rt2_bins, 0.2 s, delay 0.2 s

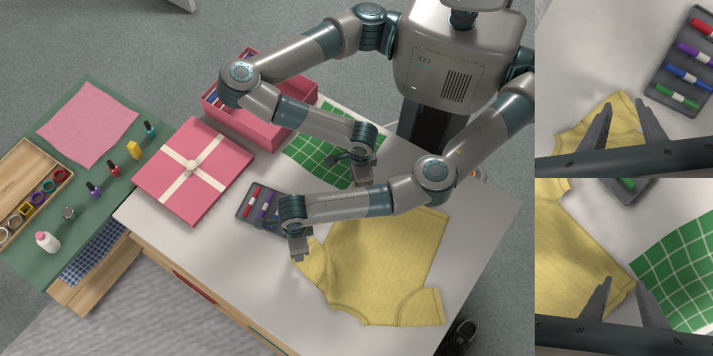R 420 -125 48, 0 0 -100, -82 -57 0, 45. L 670 -203 49, 0 0 -100, -82 -57 0, 44. Base. Camera 1136 56 1527, -38 -26 -89, -42 90 -8

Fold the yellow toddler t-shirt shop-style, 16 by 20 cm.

0 127 128 128 128 128 156 165 128 127 128 126 128 155 166 128 128 128
